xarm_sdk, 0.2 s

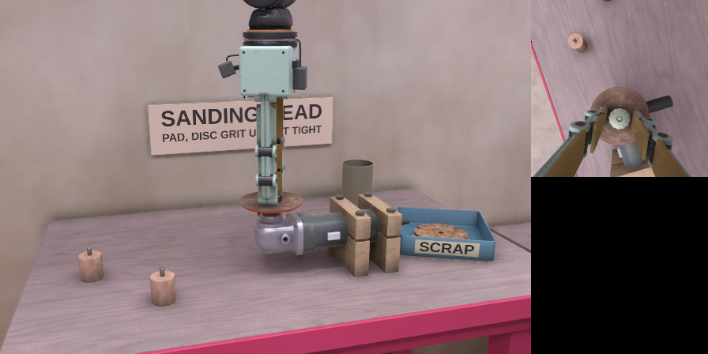R 660 -490 166, 0 0 -100, -42 -91 0, 49. Camera 891 392 437, -23 -93 -27, -97 25 -1
arm.set_servo_cartesian([659.7, -490.2, 165.8, 180.0, -0.2, -24.9])
arm.set_gripper_position(234)

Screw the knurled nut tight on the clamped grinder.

arm.set_servo_cartesian([659.7, -490.2, 165.9, 180.0, -0.2, -22.9])
